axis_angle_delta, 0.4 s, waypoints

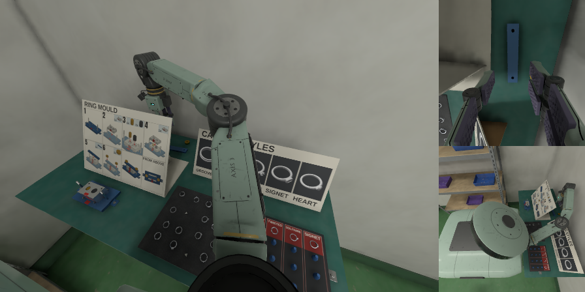R 688 447 950, 0 -1 -100, 100 9 0, 46. Base. Head 20 42. Camera 235 28 1335, 70 25 -67, 34 -94 0

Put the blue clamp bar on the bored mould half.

position: 0.2 0.0 -13.0; rotation: 0.99 0.14 0.06 0.2
base: 0.0 0.0 0.0
head: -0.1 -0.1
